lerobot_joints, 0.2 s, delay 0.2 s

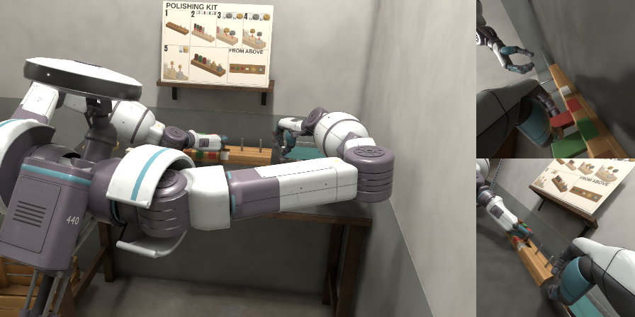R joints -47 121 79 89 127 -32 -40, 882 -249 909, 24 29 -93, 60 71 38, 25, tips 21 35 153, 30 80 155, 5 81 154. L joints 138 35 -120 111 -6 -50 32, 885 34 883, 93 26 -25, -26 96 0, 25, tips 21 -35 153, 29 -80 154, 6 -80 155. Torso joints 275. Base. Camera -619 -655 1582, 84 33 -43, 37 -93 3
{"right_j1.pos": -47.0, "right_j2.pos": 121.5, "right_j3.pos": 79.2, "right_j4.pos": 89.4, "right_j5.pos": 127.4, "right_j6.pos": -31.7, "right_j7.pos": -39.8, "right_grip.pos": 21, "right_thumb_x.pos": 21.3, "right_thumb_y.pos": 35.4, "right_thumb_z.pos": 153.2, "right_index_x.pos": 29.7, "right_index_y.pos": 80.4, "right_index_z.pos": 154.7, "right_middle_x.pos": 5.4, "right_middle_y.pos": 81.0, "right_middle_z.pos": 154.1, "left_j1.pos": 137.8, "left_j2.pos": 35.4, "left_j3.pos": -120.0, "left_j4.pos": 111.3, "left_j5.pos": -5.7, "left_j6.pos": -49.8, "left_j7.pos": 31.9, "left_grip.pos": 21, "left_thumb_x.pos": 21.2, "left_thumb_y.pos": -35.1, "left_thumb_z.pos": 152.8, "left_index_x.pos": 29.3, "left_index_y.pos": -80.1, "left_index_z.pos": 154.5, "left_middle_x.pos": 6.3, "left_middle_y.pos": -80.2, "left_middle_z.pos": 154.6, "t1.pos": 275.0, "forward.pos": 0.0, "left.pos": 0.0, "turn_left.pos": 0.0}

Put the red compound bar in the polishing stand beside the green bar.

{"right_j1.pos": -47.0, "right_j2.pos": 121.5, "right_j3.pos": 79.2, "right_j4.pos": 89.4, "right_j5.pos": 127.4, "right_j6.pos": -31.7, "right_j7.pos": -39.8, "right_grip.pos": 21, "right_thumb_x.pos": 21.3, "right_thumb_y.pos": 35.5, "right_thumb_z.pos": 153.2, "right_index_x.pos": 29.7, "right_index_y.pos": 80.3, "right_index_z.pos": 154.8, "right_middle_x.pos": 6.1, "right_middle_y.pos": 81.7, "right_middle_z.pos": 154.0, "left_j1.pos": 137.8, "left_j2.pos": 35.4, "left_j3.pos": -120.0, "left_j4.pos": 111.2, "left_j5.pos": -5.7, "left_j6.pos": -49.8, "left_j7.pos": 31.8, "left_grip.pos": 19, "left_thumb_x.pos": 21.7, "left_thumb_y.pos": -34.5, "left_thumb_z.pos": 152.8, "left_index_x.pos": 29.3, "left_index_y.pos": -80.2, "left_index_z.pos": 154.5, "left_middle_x.pos": 6.3, "left_middle_y.pos": -80.3, "left_middle_z.pos": 154.6, "t1.pos": 275.0, "forward.pos": 0.1, "left.pos": 0.0, "turn_left.pos": 0.0}
